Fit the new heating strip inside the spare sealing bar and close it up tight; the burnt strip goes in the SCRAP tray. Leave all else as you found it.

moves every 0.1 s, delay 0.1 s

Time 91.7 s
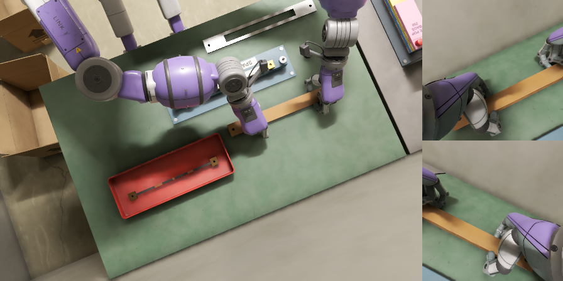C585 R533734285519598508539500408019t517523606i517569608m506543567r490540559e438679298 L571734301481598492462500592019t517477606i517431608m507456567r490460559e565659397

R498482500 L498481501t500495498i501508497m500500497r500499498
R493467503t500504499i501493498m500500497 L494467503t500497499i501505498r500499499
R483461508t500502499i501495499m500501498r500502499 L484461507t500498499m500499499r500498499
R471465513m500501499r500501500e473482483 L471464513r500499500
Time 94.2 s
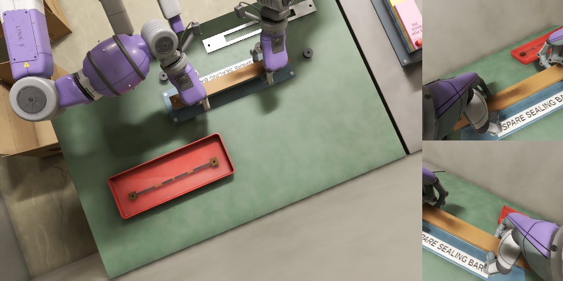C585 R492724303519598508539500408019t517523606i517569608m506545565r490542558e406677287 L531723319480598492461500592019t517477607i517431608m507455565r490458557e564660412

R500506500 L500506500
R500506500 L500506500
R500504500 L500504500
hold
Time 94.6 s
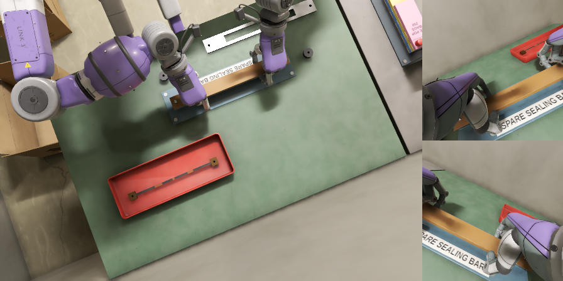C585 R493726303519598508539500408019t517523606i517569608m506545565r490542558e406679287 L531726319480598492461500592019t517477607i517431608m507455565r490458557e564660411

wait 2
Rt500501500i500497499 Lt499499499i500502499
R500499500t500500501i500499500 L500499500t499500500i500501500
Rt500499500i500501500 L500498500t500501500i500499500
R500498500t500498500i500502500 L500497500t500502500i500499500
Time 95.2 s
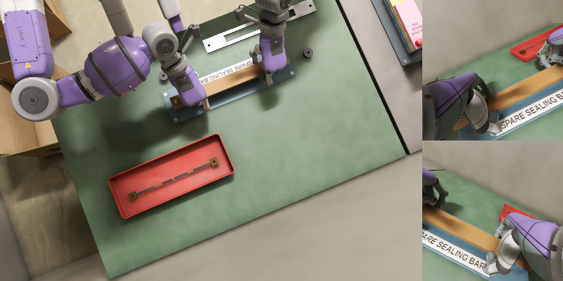C585 R492726303519598508539500408020t517522607i517570608m506545565r490542558e406678287 L531726319480598492461500592020t517478607i517430608m507455565r490458557e564660412

R500494500t500497499i500502500 L500494500t500503500i500498500
R500487501t500497500i500503500 L500489501t500503500i500497500
R502477506t499495500i499506499m500499503r500499503e505486497 L502480503t499505500i499494499m500501503r500501503
R504471513t499499500i499503499m500499505r500499505e513482498 L505473507t499501500i499497500m500501505r500501505
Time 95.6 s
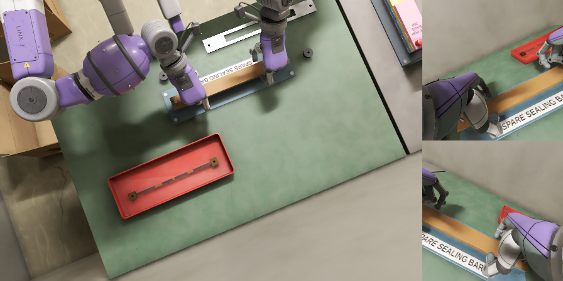C585 R493721303519598508539500408026t517518607i517574608m506545566r490542558e407676287 L532721320480598492461500592026t517482607i517426608m507456565r490458558e564660413

R510476529t499497501i499505500m500499507r500499506e528487502 L514476520t499504501i499495500m500500506r500501505
R514487545499500501500r500499505e543496508 L523484534501500499500m500500506r500501505
R517496555m500500504e553500514 L529493543r500501504e479519557
R518500557500500502500t500499500r500499502e557487518 L530497545500500499500
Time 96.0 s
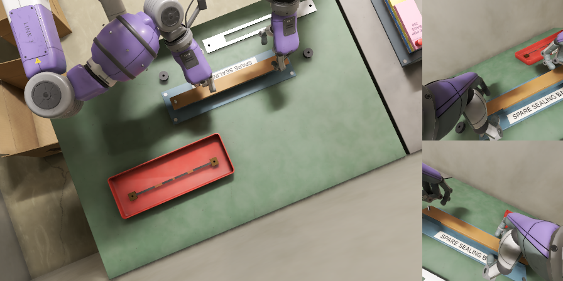C585 R497714316519598507539500408030t516516607i516578608m506544572r490541564e417673288 L538714329481598492461500592031t516485608i516422608m507456572r490459563e561661425

R517508554500500502500e555486522 L530500544m500500501r500500502
R515517548499500502500e548498525 L530501544501500499500
R511530536e531523522 L530502544
R508537524e514543519 L530503544501500499500m500500501
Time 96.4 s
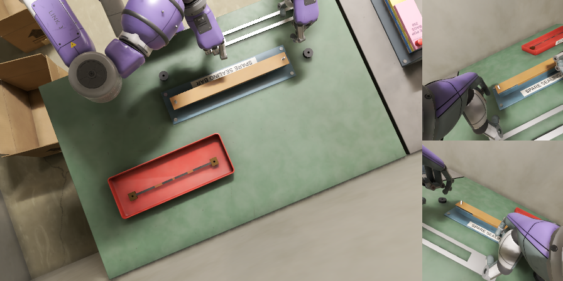C585 R504721339516598506539500408031t516515607i516579608m506544574r490540566e442673299 L552714350482598492461500592032t516485608i516421608m507456574r490460566e545671451

R504533511e500544513 L528511541
R501522504e494533508 L525521537501500498500
R500512500e494518503 L519531527e482507514
L511536517e490507506
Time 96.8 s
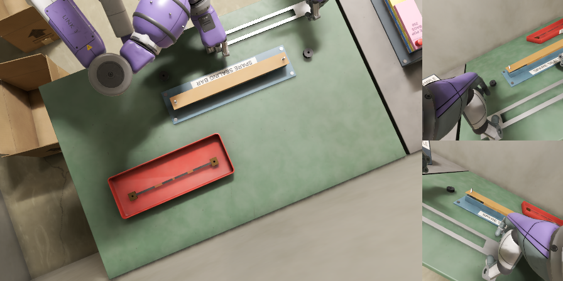C585 R505731342516598507539500408031t516515607i516579608m506544574r490540566e442685303 L562720364484598493460500592032t516485608i516421608m507456574r490460566e536674459

L505530507e497504501
L501520502e500502499
L500509500
hold
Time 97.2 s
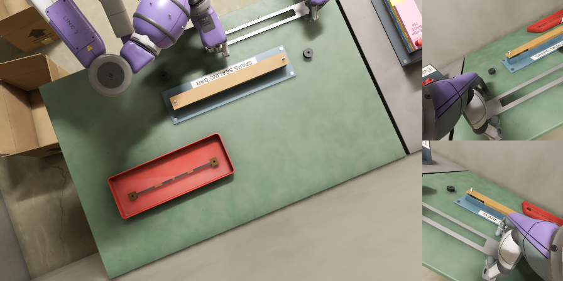C585 R505731342516598507539500408031t516515607i516579608m506544574r490540566e441687303 L563731367484598493461500592032t516485608i516421608m507456574r490460566e534676461

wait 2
R500503500 L500504499500501500500
R500507500e497511502 L501508499
R500509500e495515504 L501509499
R500509500e495514504 L501508500
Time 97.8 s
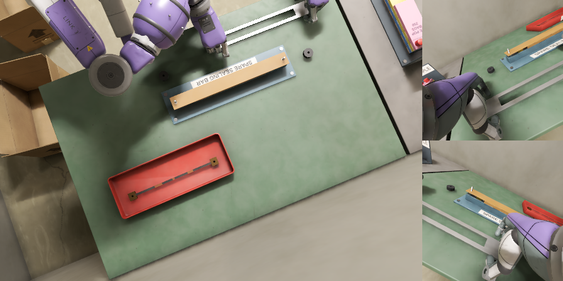C585 R505733342516598507539500408031t516515607i516579608m506544574r490540566e440690304 L564733367484598493461500592032t516485608i516421608m507456574r490460566e534676460

Re497507502 L500505500
hold
Rt500504499i501495499 Lt501495499i501505500
L500503500
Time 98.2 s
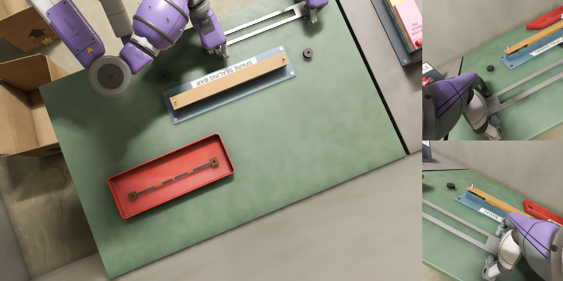C585 R505734342516598507539500408031t516516607i516579608m506544574r490540566e439692304 L564734367484598493461500592031t516485607i516421608m507456574r490460566e534676460

Rt500505500
Rt500505500i500495500 Lt500495500i500505500
Li500505500
Rt500500501i500498500
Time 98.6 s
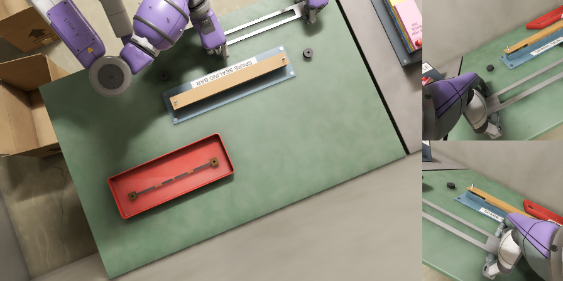C585 R505734342516598507539500408023t516520606i517573607m506544574r490540566e439692304 L564734367484598493461500592023t517480606i517427608m507456574r490460566e534676460

Rt500501499i500498499 Lt500499500i501502499m500500499r500500499
Rt500505499i501494498m500500497r500500497 Lt500495499i501506498m500500497r500500497
Rt500508498i501492497 Lt500491498i501509497
R500501500m500500497r500500497 Li501508497m500500497r500500497
Rt501510498i502491497m500500497r500500497 Lt500490498i501510497m500500497r500500497
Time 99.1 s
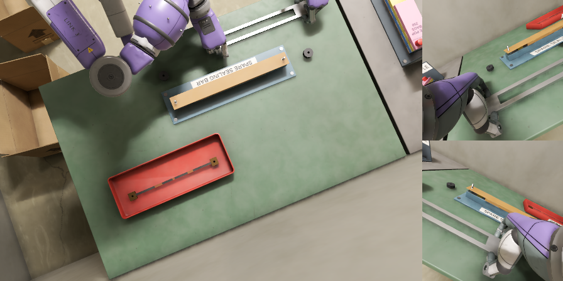C585 R505734342516598507539500408022t517521606i517571607m506544571r490540563e439692304 L564734367484598493461500592022t517479606i517429608m507456571r490460563e534676460

Rm500500497r500500497 Li502510497m500500497
Rm500500497 Lm500500497r500500497
Ri501490497m500500497r500500497 Lm500500497r500499497
hold
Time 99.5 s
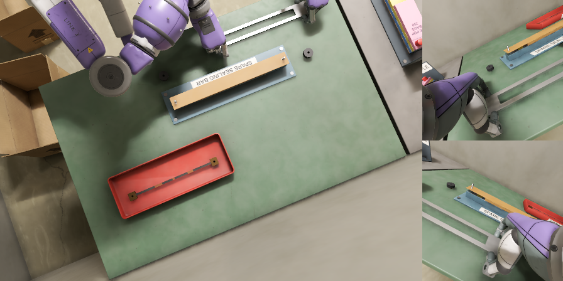C585 R505734342516598507539500408022t517521606i517572607m506544568r490540560e439692304 L564734367484598493461500592022t517479606i517429608m507456568r490460560e534676460

R500498500m500500497r500501497 L500498500m500500497r500499497
R500491499e500503501 L500491499
R499479496t500508498i501492498m500500497e500498498 L498479496i501510496m500500497r500499498
R496466492t500505498i501495498m500501498r500501499e499486492 L495465492t500491497i501509496m500499498
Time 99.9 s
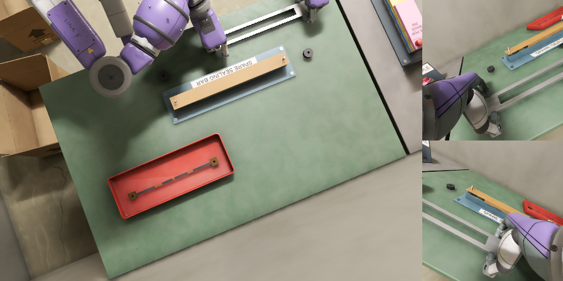C585 R504730342516598507539500408022t517521607i517571607m507544564r490541557e439692304 L564730366484598493461500592021t517479607i517429608m507456565r490458556e534676460

R490460481t500504499i501496499r500502499e493467481 L490461482t500490497i501510496m500499498r500499499
R483464468t500505498i501495498e479452469 L483465468t501490497
R478477456t500506498i501493498e463446464 L478476456
R475489451t500507498e452457469 L475488451
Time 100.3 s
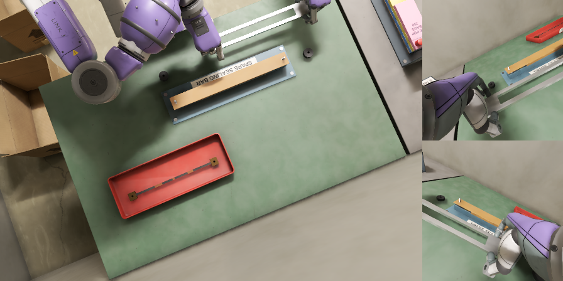C585 R499717330516598507539500408022t517521607i517572608m506545563r490543556e432676294 L558717355484598493461500592022t517479607i517429608m507455563r490457556e542672454

R473496448t500508498i501491497e443474475 L473496448
R473499450t500509498e442489483 L473500449
R474500450t501510497i502490496e442494488 L474499450
R476500453e447501494 L476500454
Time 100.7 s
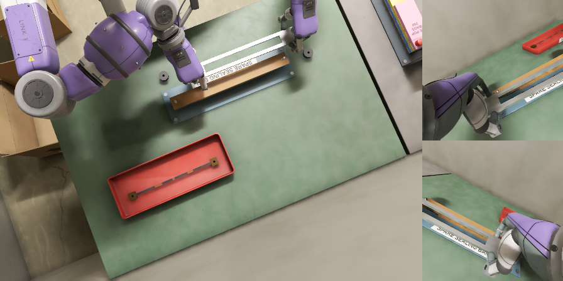C585 R488716309516598507539500408022t516521607i517572608m506545563r490543556e408668285 L547716334484599494462500592022t517479607i517429608m507455563r490457556e557665434

R481502463e459505498 L480502464
R489507479 L488506479
R496508491 L495507491
L499504498
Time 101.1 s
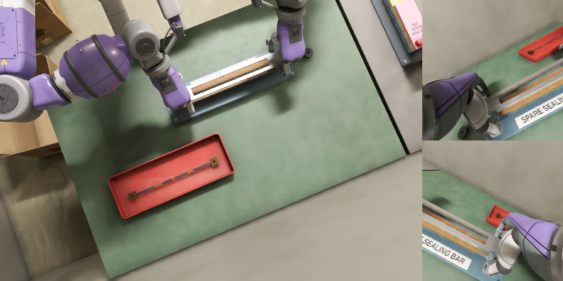C585 R482718298516598507539500408022t517521607i517572608m506545563r490543556e396670285 L541718323484598493461500592022t517479607i517429608m507455563r490457556e562660421

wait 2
R500500501
R500501501 L500501501
R500503502 L500503501
R500504501 L500505500
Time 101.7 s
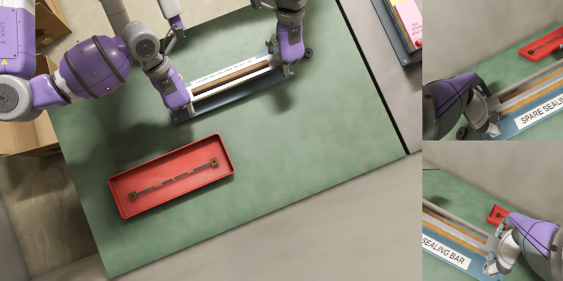C585 R482719298516598507539500408022t517521607i517572608m506545563r490543556e396671285 L541719323484598493461500592022t517479607i517429608m507455563r490457556e562660421

R500505501 L500505500
R501505500 L500505500
R501505500 L500505500
R500505500 L500506500
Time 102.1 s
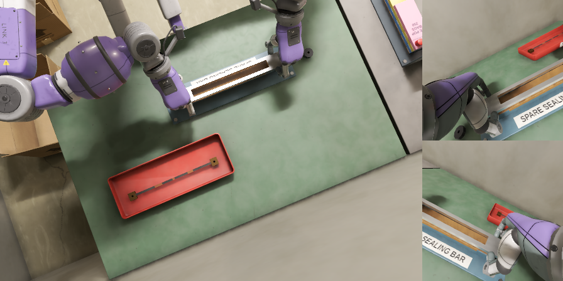C585 R482721299516598507539500408022t517521607i517572608m506545563r490543556e396672285 L541720323484598493461500592022t517479607i517429608m507455563r490457556e563660421

R500505500 L499506500
R500505500 L499506500
R500505501 L500505500
R500503501 L500503500
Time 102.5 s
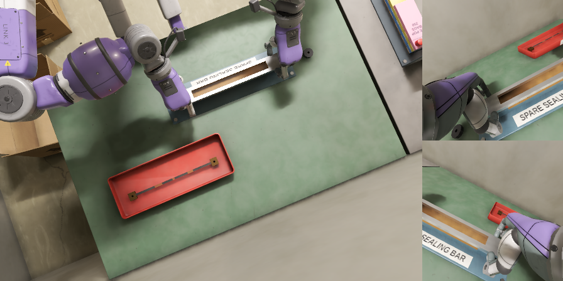C585 R482723299516598507539500408022t517521607i517572608m506545563r490543556e396674286 L541723323484598493461500592022t517479607i517429608m507455563r490457556e563660420

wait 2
Rt501507498i501492497 Lt500492498i501508498
Rt500502499i500497499 L500500500t500497499i500503499
R500499500t500499500i500501500 L500499500t500501500i500499500
R500498500t500498500 L500498500t500502500
R500495500t500497500i500502500 L500495500t500503500i500498500
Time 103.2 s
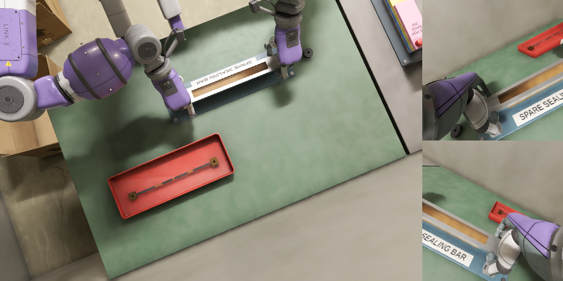C585 R482723299516598507539500408023t517521607i517573608m506545563r490543556e396674286 L541723323484598493462500592023t517480607i516427608m507455563r490457556e563660420

R500490500t498497500i500502500 L500491500t499503500i500498500
R500482500t499495501i499506500m500500502r500499502e501487498 L500482500t499505502i499494500m500500502r500501502
R500476500m500499506r500499505e500483497 L500476500t499503501m500501506r500501505
R500478500t500498501r500499505 L500478500m500502507r500501506
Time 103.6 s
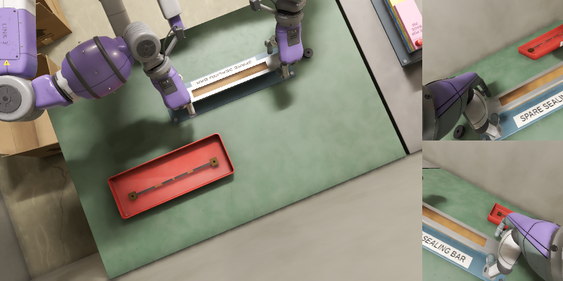C585 R482718299516598507539500408030t516516607i517577608m506545564r490542557e397669285 L541718323484598493461500592030t516484608i516424608m507455564r490458557e562660421

R500485500m500500506r500499506 L500484500m500501507r500501505
R500492500m500500506r500499505 Lm500500506r500501505
Rr500499504 L500497499r500501504
R500500500r500499503 Lr500501503
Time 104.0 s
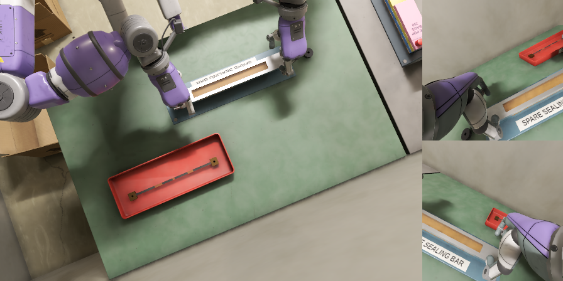C585 R482712299516598507539500408031t516515608i516579608m506544572r490541564e397667285 L541713323484598493461500592031t515485608i516421608m507457572r490459563e562660421

Rm500500501 L500500500
Lr500500501
Rm500500501 Lt501502504i500497506m499500505
Lt502509512i502488514m499495523
Lt501518515i502479515m498477542
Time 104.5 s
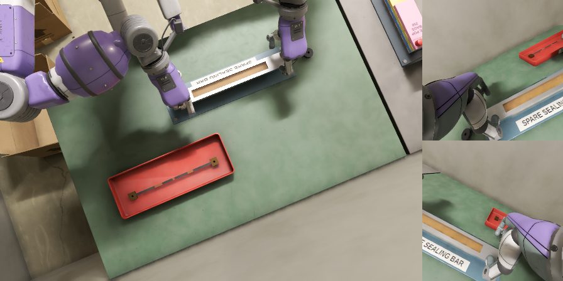C585 R482712299516598507539500408031t516515608i516579608m506544574r490540566e397667285 L541713323484598493461500592033t516486610i515419612m506457577r490460566e562660421

Lt499523511i504478509m499446545
Lt499518504i506489503m499449529
Li506495500m503459509
Lt499504499i504498500m502481500
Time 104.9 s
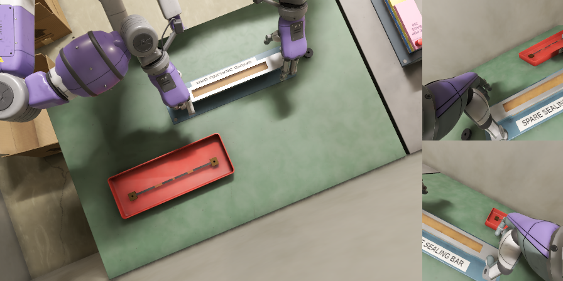C585 R482712299516598507539500408031t516515608i516579608m506544574r490540566e397667285 L541713323484598493461500592089t516508624i520396624m504412625r490460566e562660421

hold
Ri499500501
Rt501499502i499502504m500500502
Rt502493510i501509513m499502518
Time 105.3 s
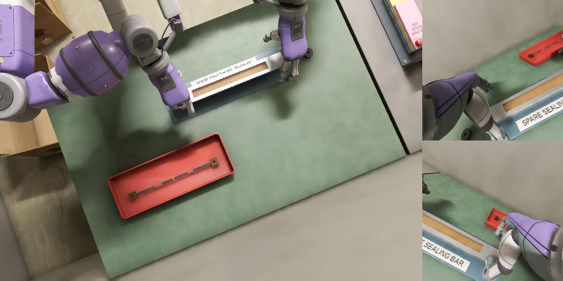C585 R482712299516598507539500408032t516515608i516580609m506544575r490540566e397667285 L541713323484598493461500592096t515512623i524394624m506394625r490460566e562660421

Rt502484515i502519516m498517539
Rt498477513i504519512m499548547
Rt501480506i506513504m501559532
Rt499488500i506507500m502543511
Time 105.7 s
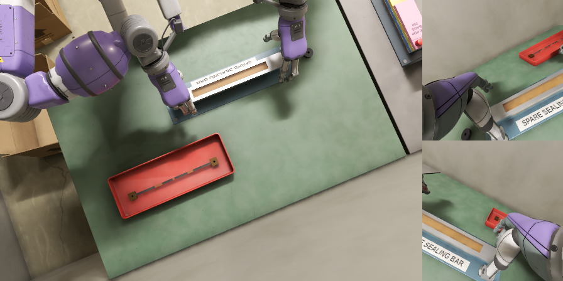C585 R482712299516598507539500408085t516492624i519602625m505584625r490540566e397667285 L541713323484598493461500592096t515512623i524394624m506394625r490460566e562660421

Rt499495499i504504499m501523500
hold
Rt499502500i501499500m500500501 Lt500498501i500501500m500501500
R499497501t499511501i501491501m500490500 L501497500t500488502i500506501m500506500
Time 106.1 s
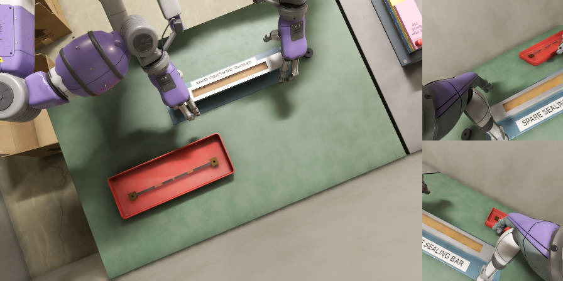C585 R482712299516598507539500408096t515488623i523605624m506606625r490540566e397667285 L541713323484598493461500592096t515512623i523394624m506394625r490460566e562660421

R498493502500499500500t500513501i500486501m500488500 L503492501500501500500t500483502i500511501m500512500
R496491504499492500500t500515501i500486501m500488500 L507491502500508499500i500515501m500512500
R494493506498481501500t500513500i500488500m500488500 L511494504500518498500t500490500i500513500m500512500
R491496509497472502500t500514500i500488500m500488500 L515496506499527497500t500490500i500512500m500512500
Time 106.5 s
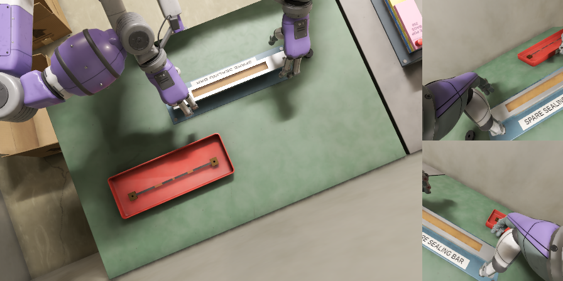C585 R481710300515599507550499413070t515505624i524589626m506590625r490540566e393665285 L544710324485599495473501596071t515495625i523410626m506407625r490460566e562660424

R489499512496467502500t500514500i500489500m500488500e467493503 L519498508498533496500t500488500i500511500m500512500
R487500513496465502500t500512500i500488500m500488500e466493505 L522500508498536496500t500489500i500512500m500512500
R487500513496465502500t500501500i500499500m500499500e469494506 L522500508498536496500t500491500i500511500m500512500
R487500513496465502500t500506499i500496499m500497499r500501498e471494506 L521500508498536496500t500499500i500501500m500502500
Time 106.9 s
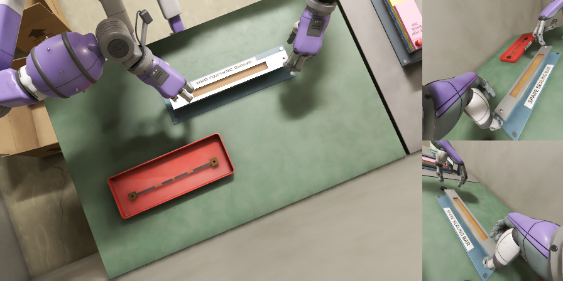C585 R476709306508599507584497447043t515518624i524576626m506577625r490540566e380663287 L552709328488599499520503598044t515482625i523424625m506422625r490460566e561661425

R487501514496464502500t500501500i500497500m500496500r499500500e477494506 L521501509498536495500t501492498i500504499m500504499r500500498
R488502513497465502500i500497500m500497500e482494505 L519502508498536495500t500498500i500502500m500503500r500500501
R489504511497464502500t500508499i500494500m500495499r500500499 L518504507499536495500t500495499i500505500m500505499r500500499
R490506510496465502500t500499500i500499500m501500500r500500501 L516506506499536495500t500502500i500501500m500501500r500500501
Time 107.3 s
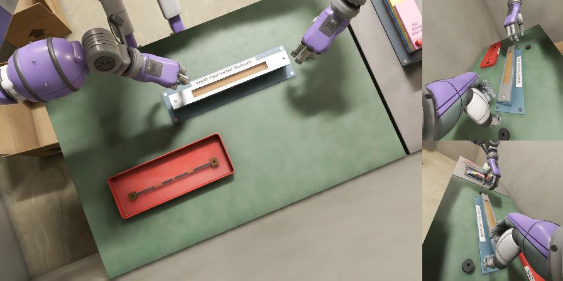C585 R470710311503600504600498494038t515521624i524573625m506574625r490540566e373661289 L561710331495600501565503576036t515478624i523427625m506427625r490460566e563658417

R491508510496465502500t500506499i500497499m500497499r500500499 L514509506498536495500m500501500e506491472
R491517509497474501500t500497501i500502500m500500501r500500501 L513518506499526497500e504495478
R491529509498486500500 L514529506500513498500e502500485
R492533507 L511532505e501504492
